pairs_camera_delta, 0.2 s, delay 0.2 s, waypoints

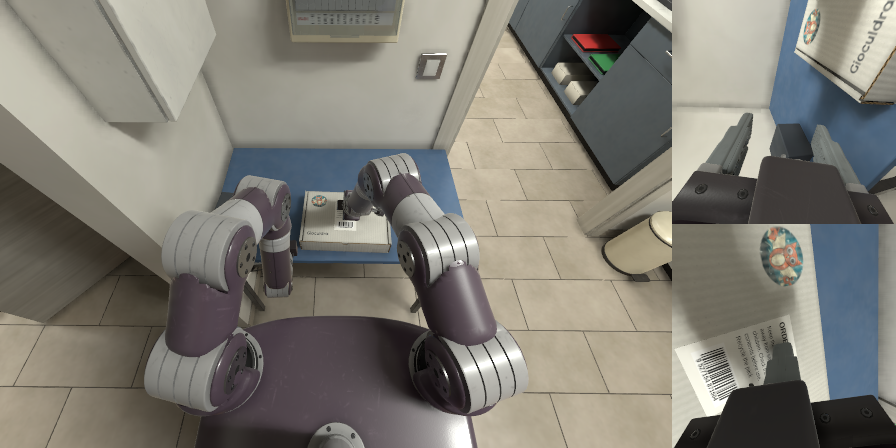R 39 -62 1018, -11 -3 99, 4 -100 -2, 0. L -167 14 893, -10 -61 78, 4 78 62, 70. Base. Head 0 58. Camera 915, 0 -53 -85

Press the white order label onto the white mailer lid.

R: position x=+0 y=+1 z=+3 rotation rx=-0.1 ry=+0.4 rz=+0.8 | L: position x=+0 y=+0 z=+0 rotation rx=+0.2 ry=+0.0 rz=+0.0 | base forward=+0 left=+0 turn_left=+0.0
